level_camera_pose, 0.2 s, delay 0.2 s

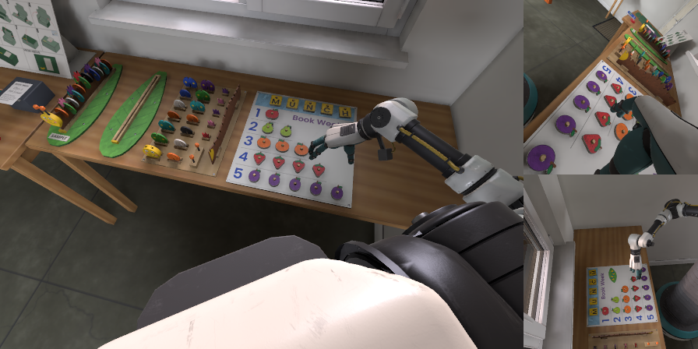R 212 624 409, 1 100 0, -98 1 20, 96, tips 15 -12 123, 23 106 124, 6 107 125, -10 41 66, -22 39 60. Base. Camera 1497, 0 87 49, 100 0 0
R553656352501600500402501520096t500500500i500500500m500500500r500500500l500500500 B500500500

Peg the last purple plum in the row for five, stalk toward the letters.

R555655353501600500402501520096t500500501
